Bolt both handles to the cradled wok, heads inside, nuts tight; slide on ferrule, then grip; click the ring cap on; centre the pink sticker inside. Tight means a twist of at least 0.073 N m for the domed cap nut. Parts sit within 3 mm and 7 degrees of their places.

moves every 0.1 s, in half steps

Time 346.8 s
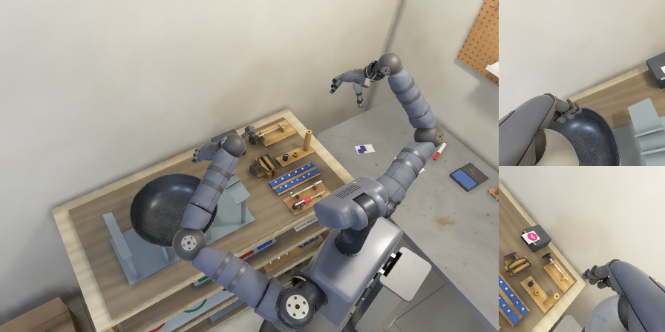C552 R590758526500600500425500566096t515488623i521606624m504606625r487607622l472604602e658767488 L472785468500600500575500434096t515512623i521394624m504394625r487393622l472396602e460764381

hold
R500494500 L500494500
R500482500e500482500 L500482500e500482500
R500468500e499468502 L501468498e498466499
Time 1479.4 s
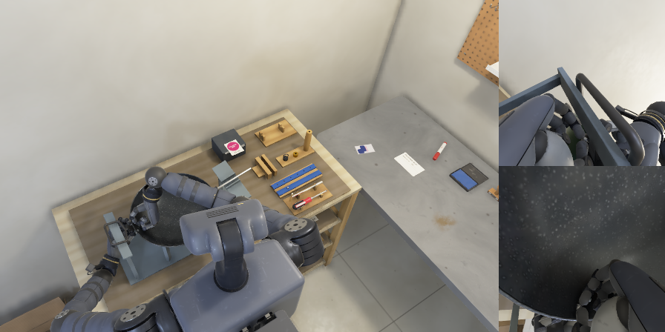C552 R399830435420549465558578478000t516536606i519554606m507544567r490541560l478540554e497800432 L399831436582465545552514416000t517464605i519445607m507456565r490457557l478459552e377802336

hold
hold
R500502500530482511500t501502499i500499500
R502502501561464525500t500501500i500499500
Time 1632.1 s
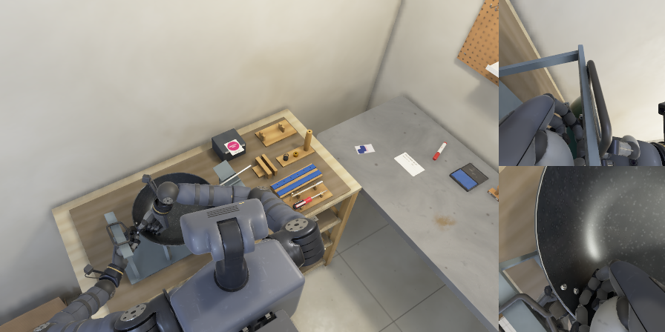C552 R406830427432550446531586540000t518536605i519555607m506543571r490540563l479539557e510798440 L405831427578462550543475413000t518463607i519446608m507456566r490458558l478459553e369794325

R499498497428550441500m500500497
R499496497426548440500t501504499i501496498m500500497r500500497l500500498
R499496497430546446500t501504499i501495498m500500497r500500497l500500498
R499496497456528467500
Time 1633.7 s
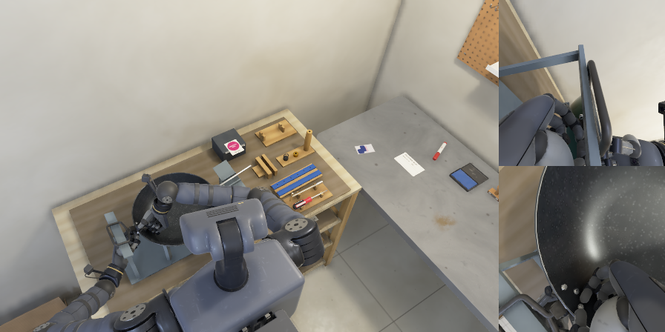C552 R406830427432550446520583552002t518534606i519559608m506543565r490540558l478540553e513798441 L405831427578462550543475413000t518463607i519446608m507456566r490458558l478459553e369794325

R499502497522486519500t500500501m500500506r500499504l501499505 Lt500496498
R496502498507496508500m500500506r500499503 Lt500497498i501502499m500500501r500500501
Rr500500502l500500503 Lt500496498i501503499
Ri499501501r500500502
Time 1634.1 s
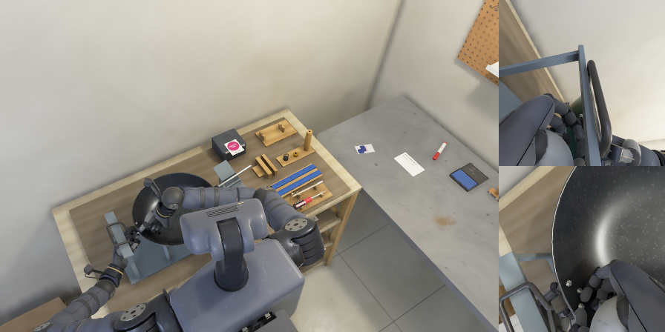C552 R406830427431549446509579561002t518534606i519560607m506543573r490540563l479539558e516799441 L405831427578462550543475413000t518463607i519446608m507456566r490458559l478459553e369794325

R501502498t500499501r500500502
Rr500500502 Li500503498m500500499r500500499
hold
Rt499499500
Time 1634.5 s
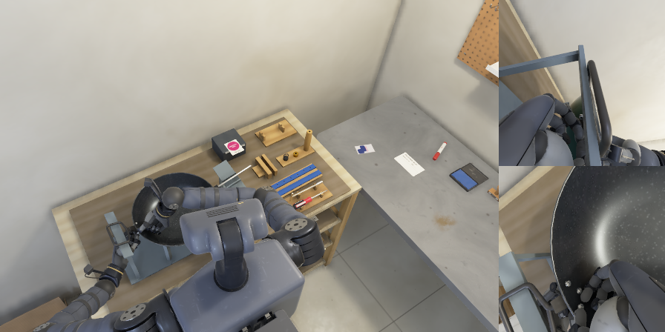C552 R406830427431549447509579561003t518534606i518560608m506543573r490540565l479539559e516799441 L405831427578462550543475413000t517463606i519446608m507456566r490458558l478459553e369794325

hold
Rt499500500i500499500m500501501l500501501
Rt500504500i501495500
hold
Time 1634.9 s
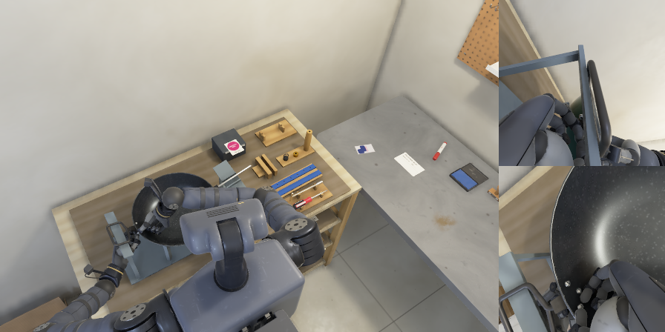C552 R406830427431549447509579561000t517535606i519558608m506544574r490540566l478539559e516799441 L405831427578462550543475413000t517463606i519446608m507456566r490458558l478459553e369794325

Ri500495500
Rt500500501i500495500
Rt500498500i500499500
Rt501501498i501498498m500500498r500501499l501500499
